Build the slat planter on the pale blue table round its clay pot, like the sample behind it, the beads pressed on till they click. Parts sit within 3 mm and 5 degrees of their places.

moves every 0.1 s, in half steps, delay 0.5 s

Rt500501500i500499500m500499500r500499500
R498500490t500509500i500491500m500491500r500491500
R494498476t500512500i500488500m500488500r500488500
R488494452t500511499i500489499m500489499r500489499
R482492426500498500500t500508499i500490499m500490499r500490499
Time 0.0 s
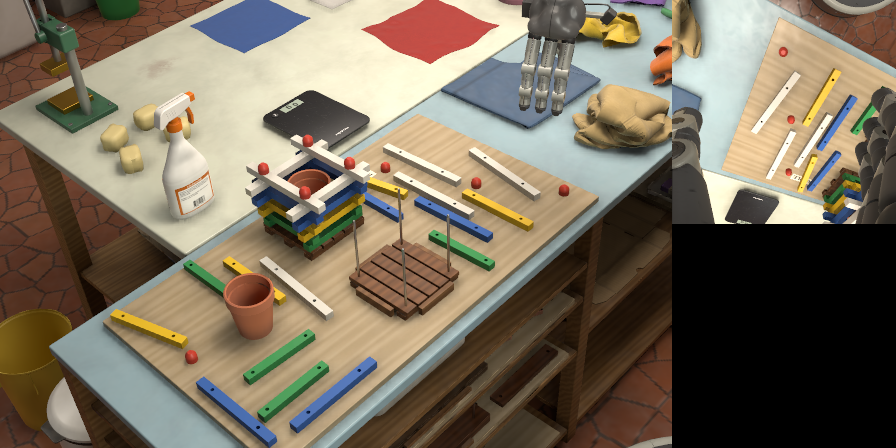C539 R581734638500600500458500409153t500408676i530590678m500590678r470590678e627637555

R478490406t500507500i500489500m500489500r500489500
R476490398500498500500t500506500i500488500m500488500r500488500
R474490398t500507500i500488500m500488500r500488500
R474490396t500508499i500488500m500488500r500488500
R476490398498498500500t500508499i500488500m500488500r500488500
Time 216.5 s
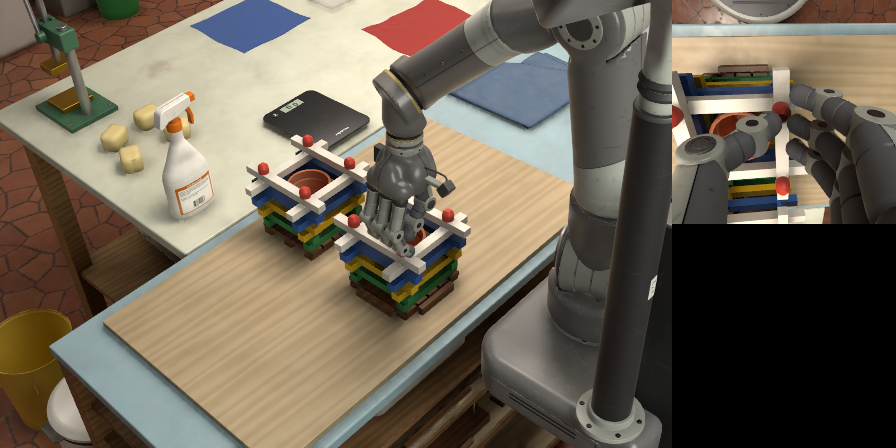C539 R503755556494600494424492435003t500486675i530513678m500512678r470513678e563628503

R504516502t500507498i500498500m500494498r500498500
R504520500t500503500i500503502m500495499r500503502
R504524500
R504524500
hold
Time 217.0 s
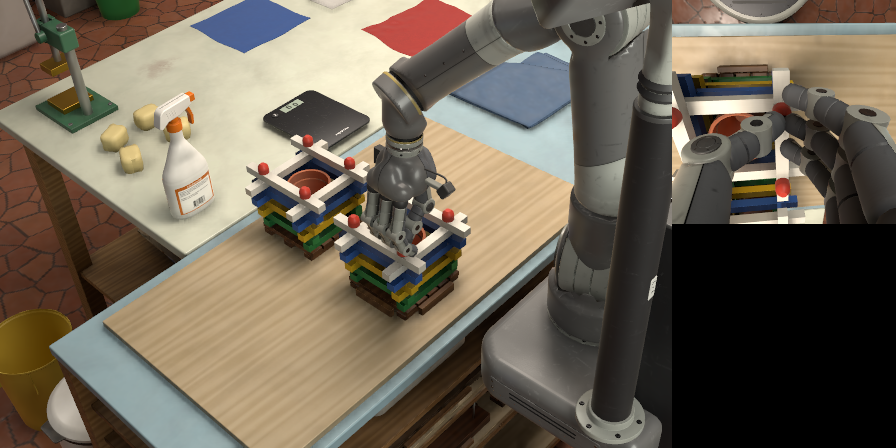C539 R503756556494600494424491435000t500491675i530505677m500510678r470506677e565628506

Rt500502500i500501500
R502520496
R502520496500500500500
hold
hold
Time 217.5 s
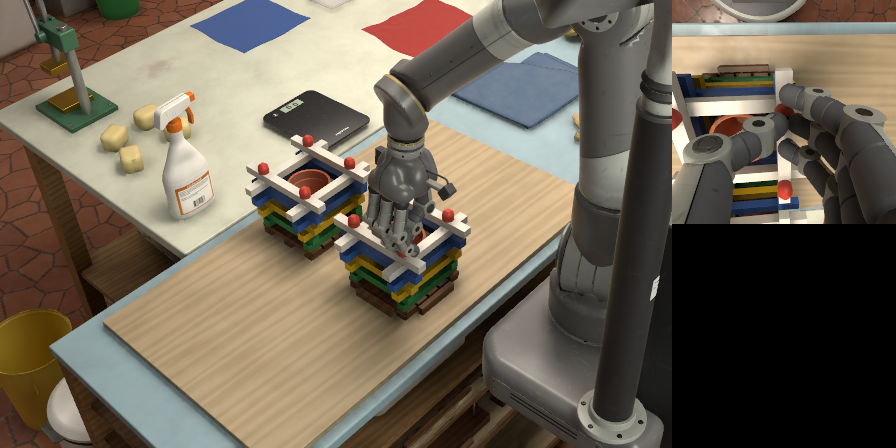C539 R503757556493600494424491435000t500492674i530504677m500514679r470505677e568628512

R504506498
R504490496t500501500m500493499e464496440
R498466494502500498500m500497499e450500412
R492444494t500499500i500502500m500502500r500502500
R484432492504500496500t500489500i500512500m500510499r500512500
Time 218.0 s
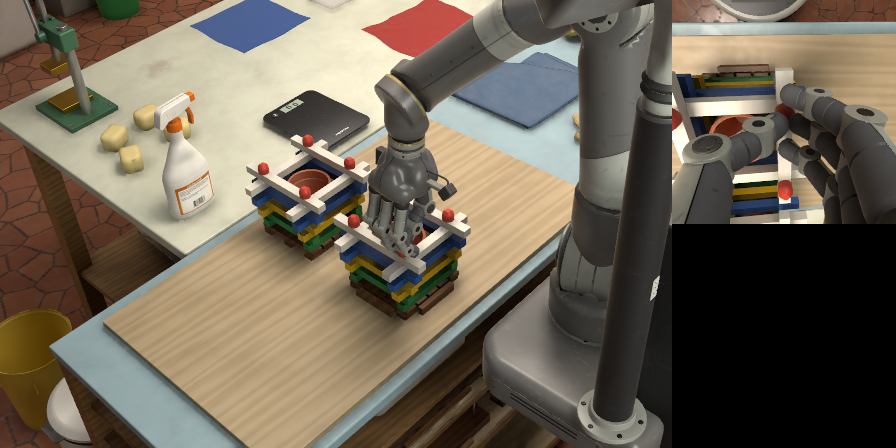C539 R503757556493600494424491435000t500492674i530505677m500514679r470506677e568628511

R466424484504500494500t500480501i500521501m500514499r500520501e498504454
R448420476504500492500t500473501i500527501m500522499r500523501e520498490
R440428474504500492500t500474501i500525501m500522500r500525501e522494518
R440442476504500494500m500514500e514494528
R454462482
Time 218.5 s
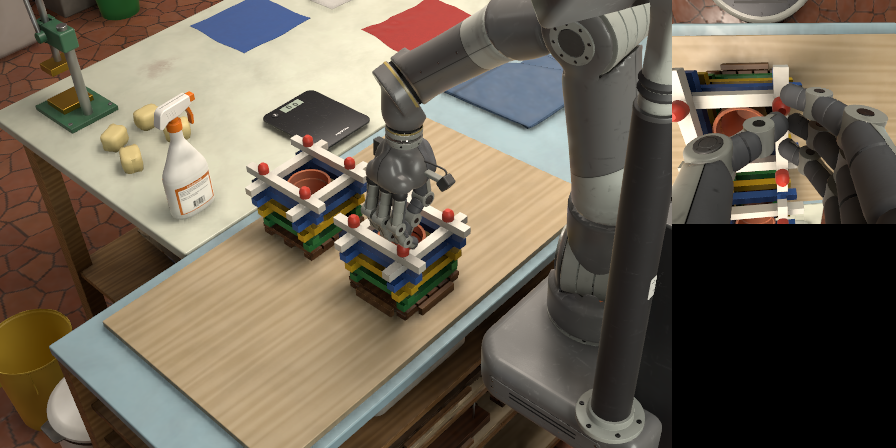C539 R502748555494600496424493435000t500492675i530506677m500514679r470507677e558629489

R474478488
R490490496t500498500
hold
hold
hold
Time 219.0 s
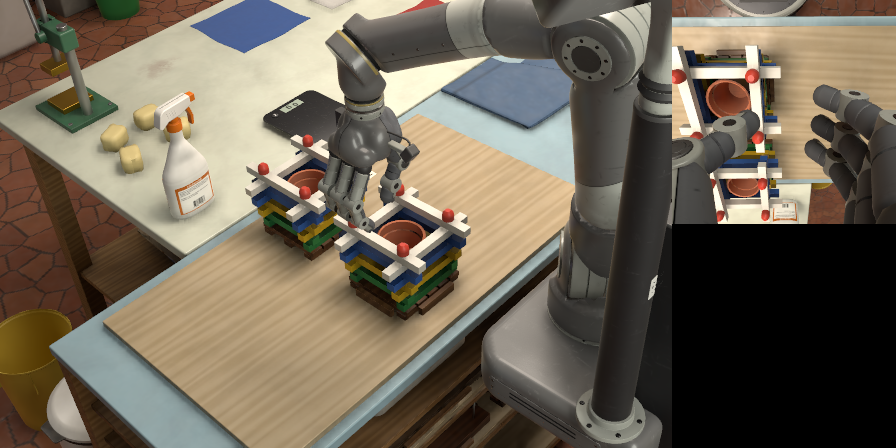C539 R488729549500600500424500435056t500460676i530538678m500539678r470538678e561628491

hold
hold
hold
hold
hold
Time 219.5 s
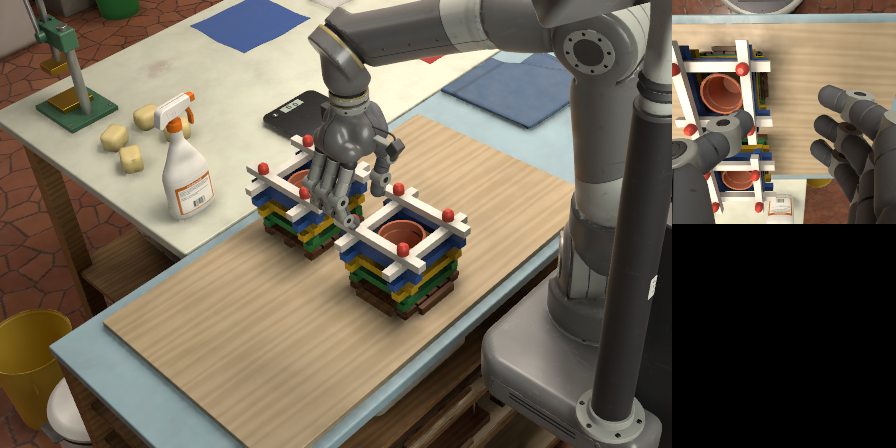C539 R486727548500600500424500435059t500458676i530540678m500540678r470540678e561628492

hold
hold
hold
hold
hold
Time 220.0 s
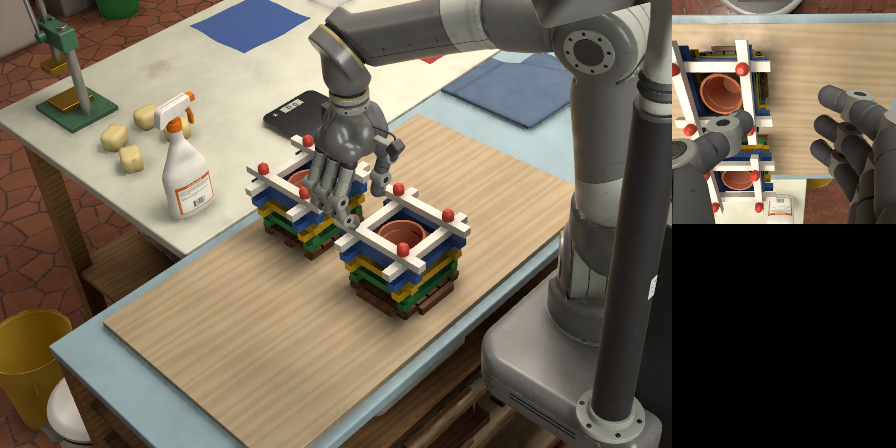C539 R486727548500600500424500435059t500458676i530540678m500540678r470540678e561628492

done
